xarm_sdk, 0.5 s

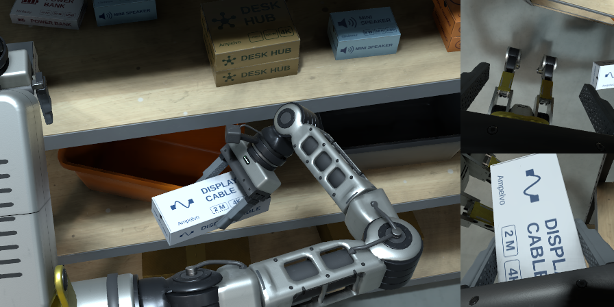R 335 -285 341, -24 74 -63, 96 29 -2, 82. L 374 14 596, 0 0 -100, 0 -100 0, 110. Camera -384 -195 1495, 58 -10 -81, -17 -99 0
right.set_servo_cartesian([335.1, -285.3, 340.9, -177.7, -50.9, 104.9])
right.set_gripper_position(630)
left.set_servo_cartesian([373.6, 13.7, 595.7, 180.0, 0.0, 0.1])
left.set_gripper_position(850)

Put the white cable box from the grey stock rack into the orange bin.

right.set_servo_cartesian([335.2, -285.3, 296.1, -177.8, -51.0, 104.9])
right.set_gripper_position(617)
left.set_servo_cartesian([372.8, 13.7, 550.7, 180.0, 0.0, 0.1])
